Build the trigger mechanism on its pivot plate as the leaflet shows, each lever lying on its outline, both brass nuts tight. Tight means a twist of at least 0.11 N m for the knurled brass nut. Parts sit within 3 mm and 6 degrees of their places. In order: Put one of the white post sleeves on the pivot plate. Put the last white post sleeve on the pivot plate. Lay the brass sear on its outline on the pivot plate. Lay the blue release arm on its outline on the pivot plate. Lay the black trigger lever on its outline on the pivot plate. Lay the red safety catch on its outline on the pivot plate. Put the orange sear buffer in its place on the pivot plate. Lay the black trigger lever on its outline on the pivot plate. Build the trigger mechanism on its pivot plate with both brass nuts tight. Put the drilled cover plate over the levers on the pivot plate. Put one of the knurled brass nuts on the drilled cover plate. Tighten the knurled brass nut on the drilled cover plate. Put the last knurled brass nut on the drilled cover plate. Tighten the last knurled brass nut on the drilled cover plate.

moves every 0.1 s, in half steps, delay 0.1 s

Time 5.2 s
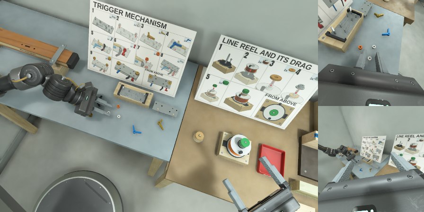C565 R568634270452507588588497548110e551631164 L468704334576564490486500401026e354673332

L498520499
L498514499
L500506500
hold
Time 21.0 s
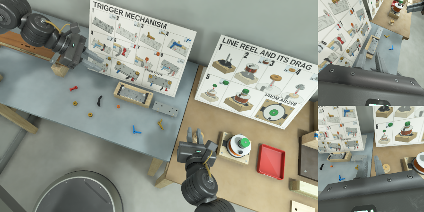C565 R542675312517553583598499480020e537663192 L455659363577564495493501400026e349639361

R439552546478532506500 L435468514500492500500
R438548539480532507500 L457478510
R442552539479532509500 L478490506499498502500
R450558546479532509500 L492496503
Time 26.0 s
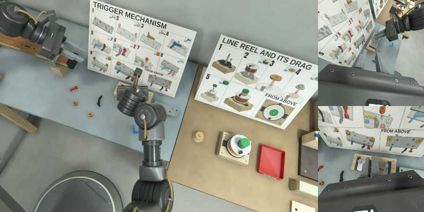C565 R487690361492575566599500512005e511661255 L447655365576565497496500400026e340634360

R480514517502488501500
R491516505
R498512499
R501510498
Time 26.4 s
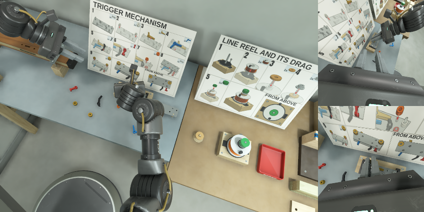C565 R485693362490574566599500515005e510660256 L447655365576565497496500400026e340634360

hold
R500504500
hold
hold
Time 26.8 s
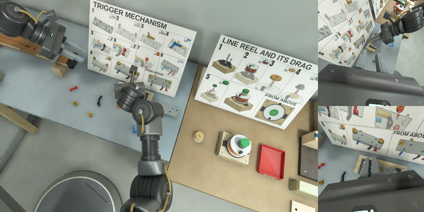C565 R485694362490574567599500515005e510661256 L447655365576565497496500400026e340634360

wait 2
R500502500
R500504500498498499500
R500504500
R500502500
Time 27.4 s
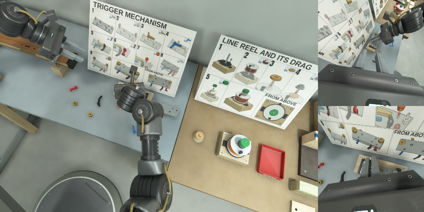C565 R485695362490575566599500516005e510660256 L447655365576565497496500400026e340634360

R501504498
hold
R500502500
R500502500
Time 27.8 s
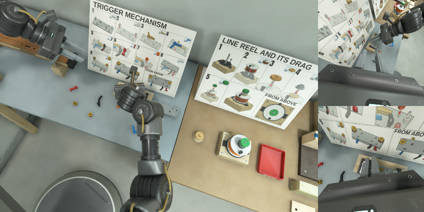C565 R485695362490575566599500516005e510661256 L447655365576565497496500400026e340634360

R500506500
R500508500
R500510500
R500510500
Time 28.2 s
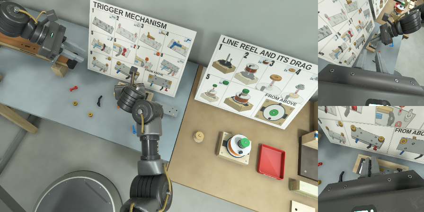C565 R485697362490575566599500516005e510661256 L447655365576565497496500400026e340634360

R501508498
hold
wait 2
R500500500500500500514
R500500500500500500505
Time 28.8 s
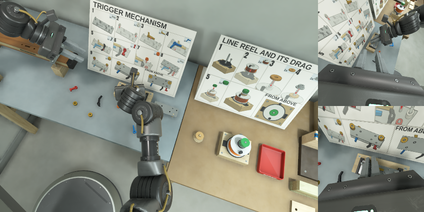C565 R485698362490575566599500516005e510661255 L447655365576565497496500400026e340634360

hold
hold
R498494499
R500482500
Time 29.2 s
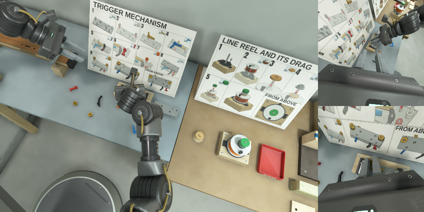C565 R485698362490575566599500516010e510661256 L447655365576565497496500400026e340634360

R501464492500496500500
R504444480496488500500
R512450455488474497510e522472516
R520474426481458494500e546460509
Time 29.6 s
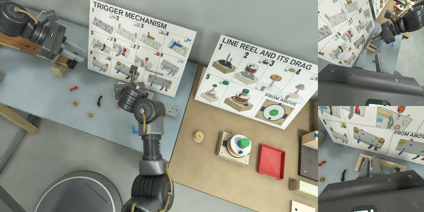C565 R486690360486576564598500521010e513658258 L447655365576565497496500400026e340634360

R526504402478442491500e575446492
R528518397478434491500e591432486
R527524401481430490500e585428484
R523524403485426489500e575428486
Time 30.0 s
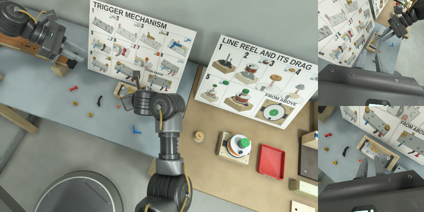C565 R490690341470584544582499557020e529646255 L447655365576565497496500400026e340635360

R519520413489426491500e563426490
R519520419492426492500e550430495
R519522423494428493500e539432501
R519526430495434496500e528440505
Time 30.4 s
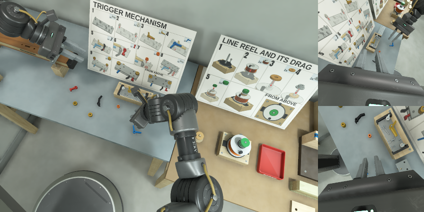C565 R494695324460589520543499590020e539633253 L447655365576565497496500400026e340634360

R514528445495448496500e515458506
R510528467497468497500e506476507
R504524484498486499500e500490504
R502518494500494500500e501494503
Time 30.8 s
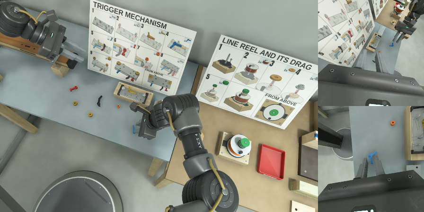C565 R497700315458591506513500599020e541627254 L447655365576565497496500400026e340634360

R501512498e501494503
R500508500e501494503
R500506500e501492503
Re502490501
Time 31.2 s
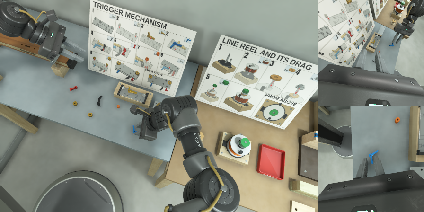C565 R497703315458591505512500599020e542626254 L447655365576565497496500400026e340634360

hold
hold
hold
hold
R500504500e501494503
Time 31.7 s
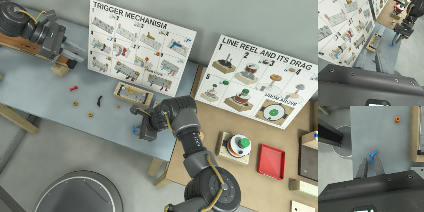C565 R497703315458591505512500599020e542625255 L447655365576565497496500400026e340634360

R500510500e501492503
R500516500e498496504
R500522500e497502503
R501520498
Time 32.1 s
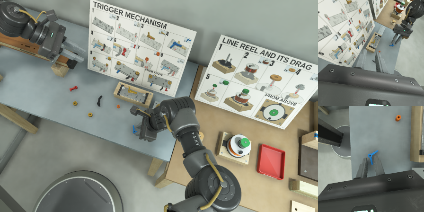C565 R497706315458591505512500599020e541624255 L447655365576565497496500400026e340634360

R498514499
hold
R500504500
hold
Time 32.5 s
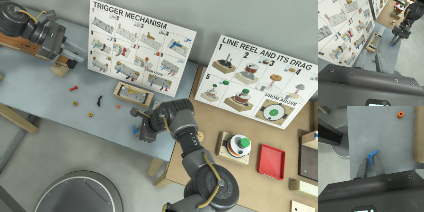C565 R497708315458591505512500599020e541625255 L447655365576565497496500400026e340634360

R501500498500500500480
hold
hold
hold
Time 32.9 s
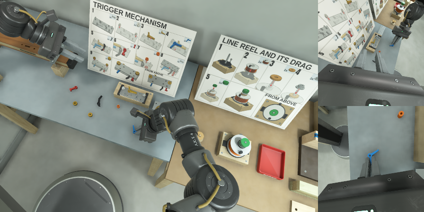C565 R497708314458591505512500599004e541625255 L447655365576565497496500400026e340634360

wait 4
R500488500
R499476502500504500500
R493462512500518500500
R487454525500538500500
